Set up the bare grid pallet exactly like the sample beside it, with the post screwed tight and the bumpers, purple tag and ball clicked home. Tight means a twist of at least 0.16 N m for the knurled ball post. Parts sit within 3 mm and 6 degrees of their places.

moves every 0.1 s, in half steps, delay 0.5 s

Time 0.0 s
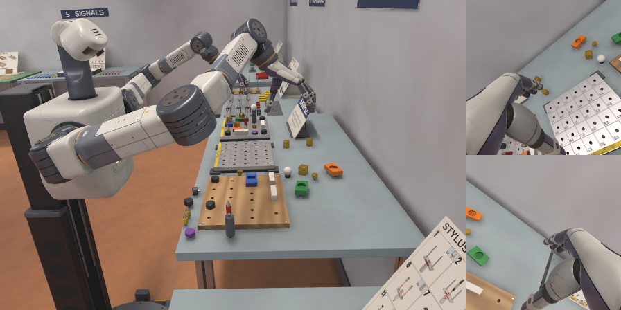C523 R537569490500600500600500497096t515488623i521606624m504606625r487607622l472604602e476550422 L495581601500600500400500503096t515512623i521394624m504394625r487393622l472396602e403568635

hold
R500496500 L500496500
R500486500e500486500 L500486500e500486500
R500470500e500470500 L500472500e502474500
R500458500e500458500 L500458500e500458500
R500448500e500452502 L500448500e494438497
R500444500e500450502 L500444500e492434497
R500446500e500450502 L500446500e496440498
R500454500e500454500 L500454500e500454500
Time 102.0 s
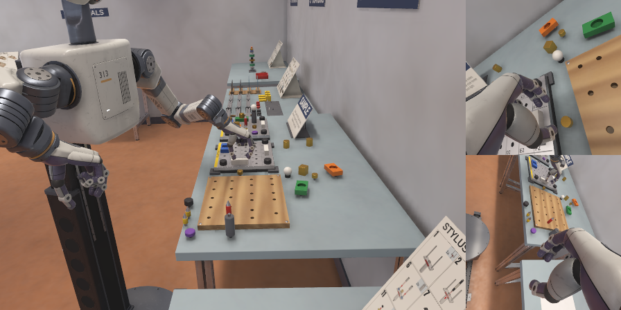C523 R422584405500600500554500584040t515520624i524574626m506574625r490540566l478539559e332527391 L501633557500600500403500477039t515480624i523427626m506427625r490460566l479461560e432608618

L498504500
L498524500
L496546501500498502500t500496501i500505500m500504501
L496552501
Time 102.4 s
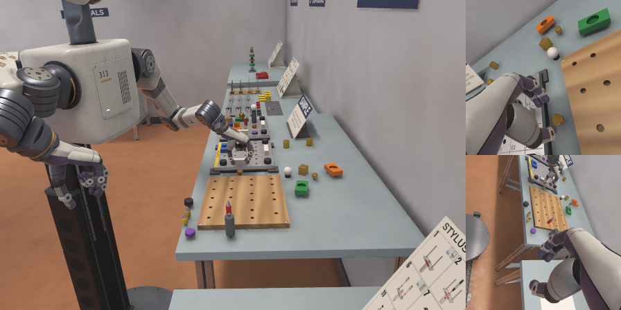C523 R422584405500600500554500584040t515520624i524574626m506574625r490540566l478539559e332527391 L501636556500600500403500477039t515480624i523427626m506427625r490460566l479461560e431608618

L498542500500500500500t500495500m500504500
L500524500t500496499i500503499m500503499
Lt500498500i500501500m500501500
L500500500
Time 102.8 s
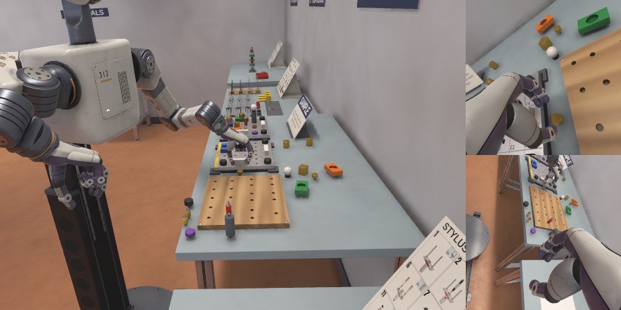C523 R422584405500600500554500584040t515520624i524574626m506574625r490540566l478539559e332527391 L500639556500600500403500477039t515480624i523427626m506427625r490460566l479461560e430609618

Lt500496500i500505500m500506500
Lt500495500i500505500m500504500
Lt500493498i500503499m500504498r500500499l500500499
Lt500496500i500504500m500505500r500500501l501500500
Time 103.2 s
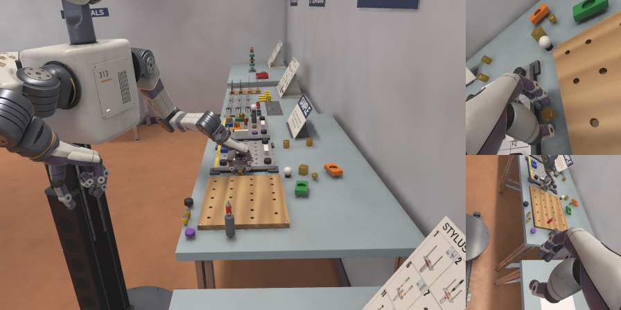C523 R422584405500600500554500584040t515520624i524574626m506574625r490540566l478539559e332527391 L500646556499600500403500477027t515474624i523432625m506432625r490460566l479461560e427609618

Lt500501500i500504500
Lt500498500i500501500m500500499r500500501
Lt501489497i499502499m500502498r500500497l500499498
Lt502480494i499505498m500505497l500500497
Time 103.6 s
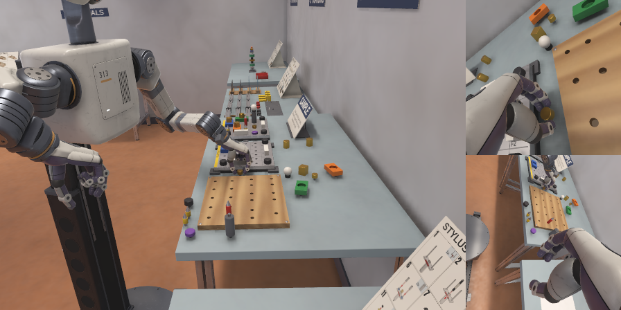C523 R422584405500600500554500584040t515520624i524574626m506574625r490540566l478539559e332527391 L500646556500600500403500477020t515471624i523437625m506436625r490460566l479461559e427609618

Lt502482494i499508497m500507497r500500497
Lt501483494i499511496m500509496r500500497l500500498
Lr500500497l501499498
Lr500500497l501499498
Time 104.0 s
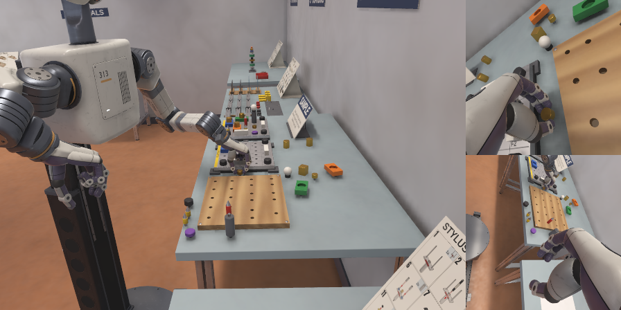C523 R422584405500600500554500584040t515520624i524574626m506574625r490540566l478539559e332527391 L500646556500600500403500477017t515470624i524438625m506438625r490460566l479461559e427609618

Li498510497m499509497r500500497l500499498
hold
L500490500r500499497l500500498
L500470500e513492506
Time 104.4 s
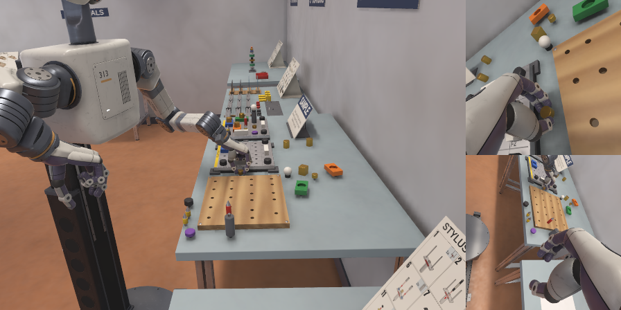C523 R422584405500600500554500584040t515520624i524574626m506574625r490540566l478539559e332527391 L500646556500600500403500477014t516467624i524438625m506438624r490460562l479461556e427609618

L501448504500498500500t502483494l500499498
L500432510500494500500r499499499
L497434529500486500500
L496452554502476500500
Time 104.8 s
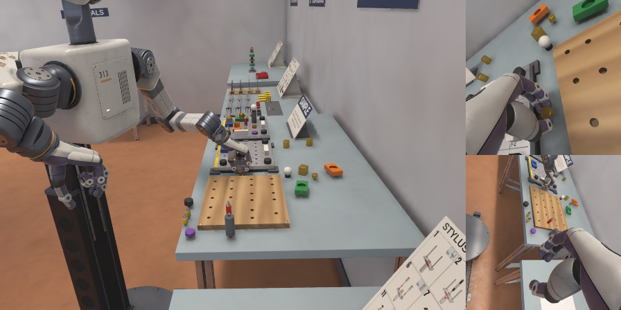C523 R422584405500600500554500584040t515520624i524574626m506574625r490540566l478539559e332527391 L500646556500600500403500477014t515467624i524438625m506439625r491460559l479460553e427609618

L495474572502466500500r500498499
L494486578502462500500
L494494580502462500500e472486523
L494496580502464498500e470484524
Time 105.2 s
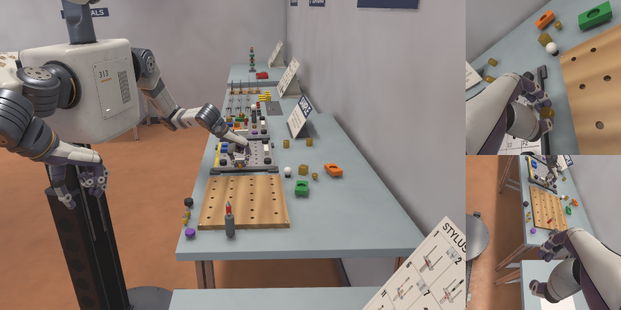C523 R422584405500600500554500584040t515520624i524574626m506574625r490540566l478539559e332526391 L500635557500600500403500474014t516467624i524438625m506439625r490459557l478459551e431608619

L494500580504462497500e467488520
L494502578504462497500
L494506578502462498500
L494510578502464498500
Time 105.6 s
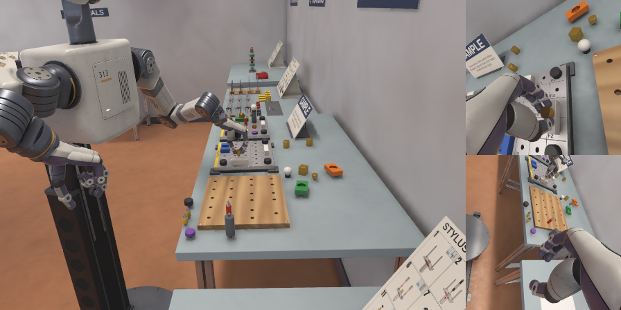C523 R422584405500600501554500584040t515520624i524574626m506574625r490540566l478539559e332526391 L498630572500600501412501452014t516467624i524438625m506439625r490457556l478459551e426605623

L493516572502466500500
L495526562502470500500
L497532541502480498500e480502500
L500534520502490498500e486500501
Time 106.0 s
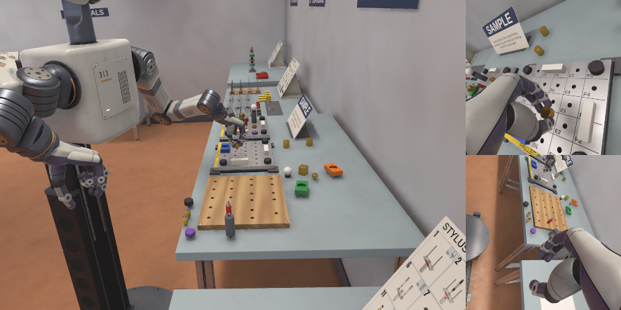C523 R422584405500600501554499584040t515520624i524574626m506574625r490540566l478539559e332526391 L497630588502600502428503431014t516467624i524438625m506439625r490457556l478459551e419603626

L499526504
hold
hold
hold
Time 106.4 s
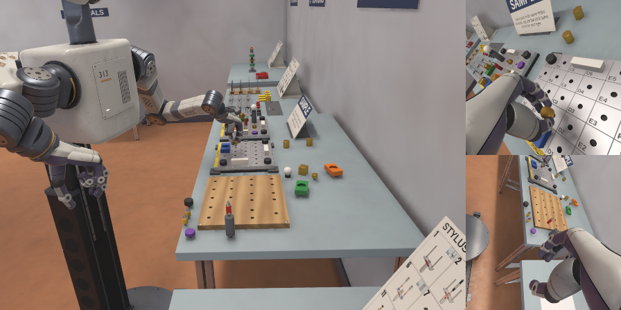C523 R422584405500600501554500584040t515520624i524574626m506574625r490540566l478539559e332527391 L496634602502600503445503416014t516467624i524438625m506439625r490457556l478459551e413604625

L500502500
L498506500500500502500
L496510501
L498512500
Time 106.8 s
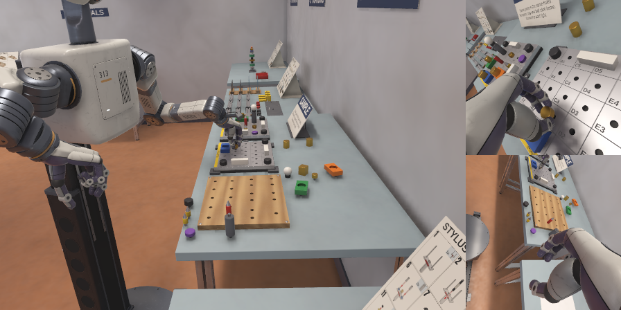C523 R422584405500600500554500584040t515520624i524574626m506574625r490540566l478539559e332527391 L496638603503600503447504415014t516467624i524438625m506439625r490457556l478459551e412604625

L500512500
L500512500
L500512500
L500512500
L500510500
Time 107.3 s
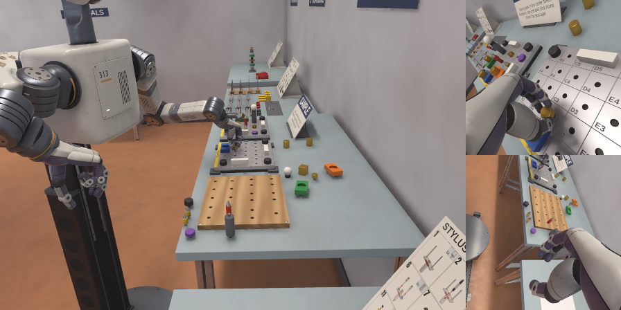C523 R422584405500600500554500584040t515520624i524574626m506574625r490540566l478539559e332527391 L495639604502600504447504415014t516467624i524438625m506439625r490457556l478459551e411604625

Lt501483494i498511496
hold
hold
L500504500t500491497i499506498m500505498
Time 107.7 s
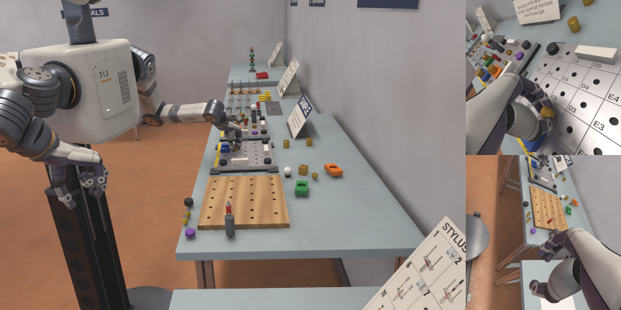C523 R422584405500600500554500584040t515520624i524574626m506574625r490540566l478539559e332527391 L495642604502600504447504415014t516467624i524438625m506439625r490457556l478459551e410605624

L500502500t500499500i500501500m500501500
Lt500502500i500498500m500498500
Lt500504500i500496500m500496500
Lt500507500i500494500m500494500r500501502l500501502
Lt500508501m500494500r500502504
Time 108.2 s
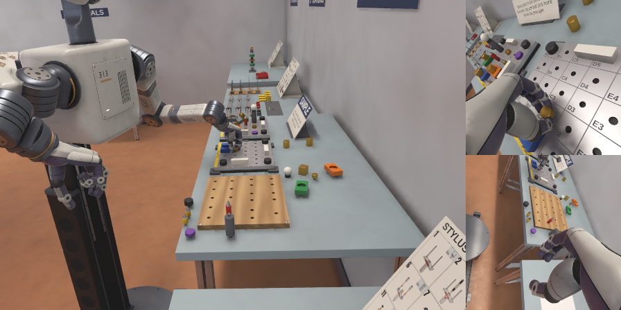C523 R422584405500600501554500584040t515520624i524574626m506574625r490540566l478539559e332527391 L495642603502600503447504415014t515467624i524438625m506439625r490457556l478459551e410605624

Lt500509501i499498500r500503505l500502505
L500490500t500508501r500501506l500501503
L500472500t499508501m501500500
L512456490500506500500t500502500r500500504l501500502
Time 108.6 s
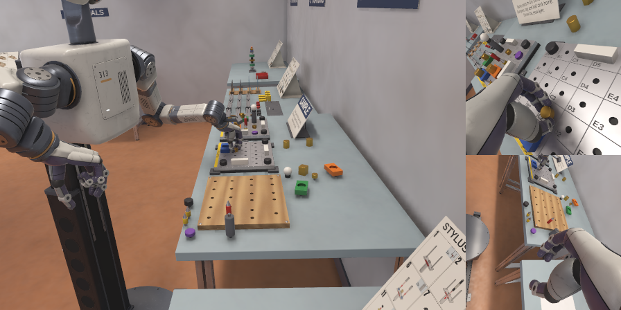C523 R422584405500600500554500584040t515520624i524574626m506574625r490540566l478539559e332527391 L495642604502600503447504415019t515469623i524434625m506435625r490457556l478459551e410605624

L533454470500518500500t500498500e548492507
L552462454500528502500t500499500i500497500m500497500e570492503
L566472441500534502500r500500501l500500502e579496498
L574482436500538502500t500501500
